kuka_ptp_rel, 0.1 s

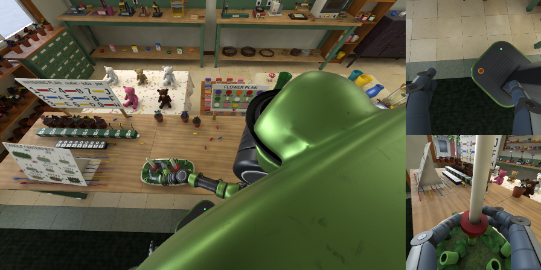R joints -26 -17 93 74 -25 12, 513 -16 986, 94 15 -31, 20 -96 16, 39, tips 0 -29 145, 12 22 145, -12 31 147. L joints 68 -14 55 0 -87 -40, 160 231 706, 30 -34 -89, -78 -62 -3, 126, tips 0 75 145, 12 -74 147, -12 -74 147. Torso joints 816. Base. Head -42 57. Camera 108 -53 1810, 39 -36 -85, -67 -75 1

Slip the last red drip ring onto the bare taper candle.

R: PTP_REL {A1 0.18, A2 0.12, A3 -0.45, A4 0.76, A5 -0.09, A6 -0.88}
R: GRIP(24.1)
